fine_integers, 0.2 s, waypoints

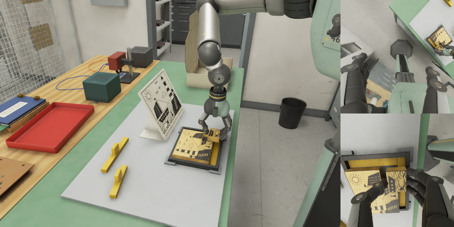R 282 -309 68, -2 1 -100, -79 61 2, 39, tips 0 -29 145, 23 28 147, 0 27 146, -23 27 147. L 312 126 523, 0 0 -100, 0 -100 0, 126, tips 0 76 145, 23 -74 147, 0 -74 147, -23 -74 147. Base. Camera 728 335 611, -32 -79 -52, -92 38 -1
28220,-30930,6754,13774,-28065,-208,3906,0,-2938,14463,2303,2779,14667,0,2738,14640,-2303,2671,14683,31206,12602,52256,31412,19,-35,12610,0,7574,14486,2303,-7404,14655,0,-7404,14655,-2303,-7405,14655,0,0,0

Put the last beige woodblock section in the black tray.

28357,-30784,5273,13968,-28160,-20,2413,0,-2638,14463,2303,2579,14667,0,2638,14640,-2303,2471,14683,31159,12609,52267,31406,18,-17,12610,0,7574,14486,2303,-7404,14655,0,-7404,14655,-2303,-7405,14655,9,1,5
